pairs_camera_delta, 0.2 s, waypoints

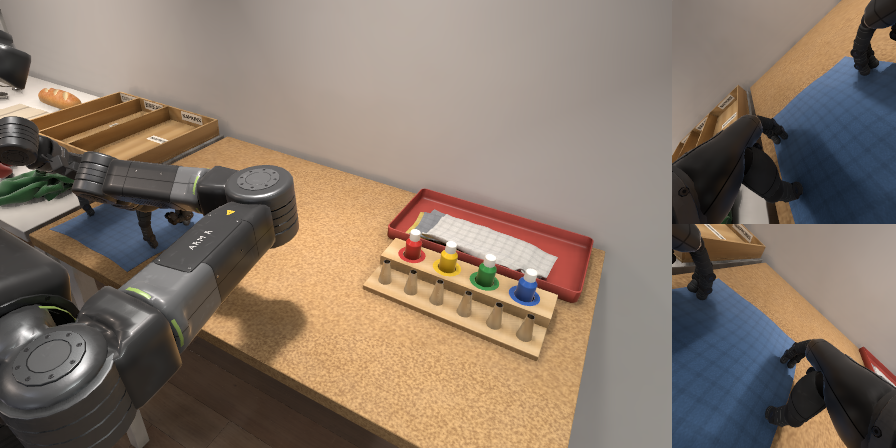R -345 12 963, 2 77 64, 48 -57 67, 69, tips 14 5 124, 24 88 125, 6 88 125, -10 40 66, -21 39 60. L -513 -51 1047, 4 78 63, -60 52 -61, 69, tips 14 -5 124, 24 -88 125, 6 -89 125, -10 -40 66, -22 -39 60. Base. Camera 1380, 3 -83 -56

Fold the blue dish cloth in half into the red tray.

R: position x=+0 y=+4 z=+3 rotation rx=+0.1 ry=+0.0 rz=-0.1 grip=+1 thumb thumb_x=+0 thumb_y=+0 thumb_z=+0 index index_x=+0 index_y=+0 index_z=+0 middle middle_x=+0 middle_y=+0 middle_z=+0 ring ring_x=+0 ring_y=+0 ring_z=-1 little little_x=+0 little_y=+0 little_z=+0 | L: position x=+1 y=+2 z=+5 rotation rx=+0.0 ry=+0.0 rz=-0.1 grip=+1 thumb thumb_x=+0 thumb_y=+0 thumb_z=+0 index index_x=+0 index_y=+0 index_z=+0 middle middle_x=+0 middle_y=+0 middle_z=+0 little little_x=+0 little_y=+0 little_z=+0 | base forward=-1 left=+0 turn_left=+0.0
